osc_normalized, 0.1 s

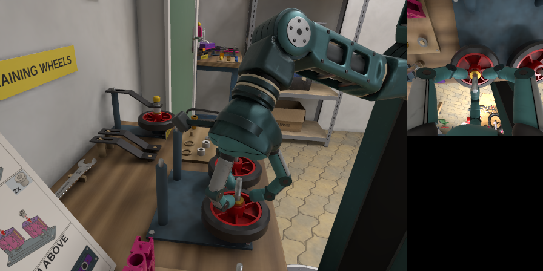R 397 -38 65, 0 0 -100, -93 -36 0, 32, tips 0 -24 137, 21 12 137, -22 12 137. Base. Camera 615 217 329, -46 -78 -43, -87 49 4

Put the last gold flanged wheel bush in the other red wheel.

[-0.008, -0.030, 0.103, 0.000, 0.000, 0.000, 0.56, 0.000, 0.000, 0.000, 0.000, 0.000, 0.000, 0.000, 0.000, 0.000, 0.000, 0.000, 0.000]
